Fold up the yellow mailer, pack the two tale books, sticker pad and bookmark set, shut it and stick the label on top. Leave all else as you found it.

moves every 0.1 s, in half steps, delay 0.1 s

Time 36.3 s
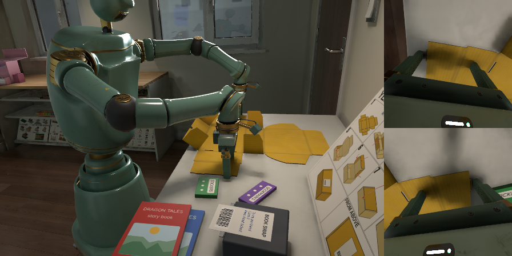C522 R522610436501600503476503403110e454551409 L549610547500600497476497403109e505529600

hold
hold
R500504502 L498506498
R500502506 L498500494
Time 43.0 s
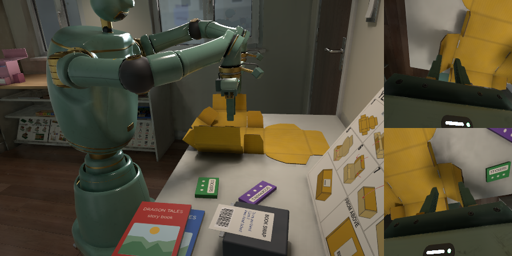C522 R528573453502600500476500403047e465529418 L547573529501600500475500403047e504509588

R564546511498500492500 L551546461498498492500
R564544513498500490506 L551544461498498490507
R560540515498500490500 L549542461498500490500
R556538513498500490500 L545540463498500490500
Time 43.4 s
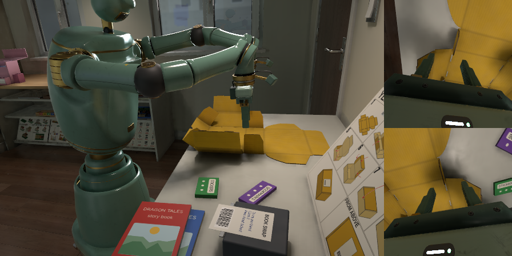C522 R540582455506600499476500403060e470534426 L557582522506600499476501403060e506515579

R536528507498500492500 L529528477
hold
hold
hold
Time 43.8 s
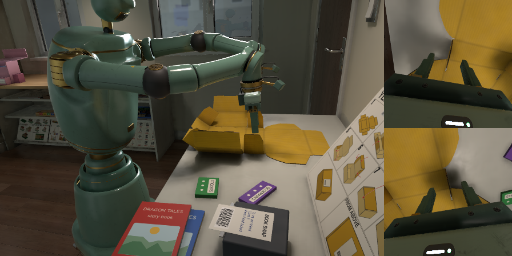C522 R547587456510599498476500403060e473537433 L562586518509600498476501403060e507521571

R504528498500500500497 L504528498500500498497
R506554498 L506554496500500500494
R506560500 L506560496
R506552498500500498493 L504552500500500498496e498526488
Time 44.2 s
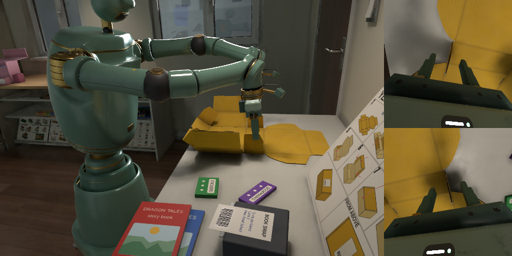C522 R548596456510600498476500403057e473542435 L563595517509600498476501403054e507527568

R504548500 L502548500e498524488
R502546500 L504544500e498528488
R502530498 L504530500e500520492
Le500506498
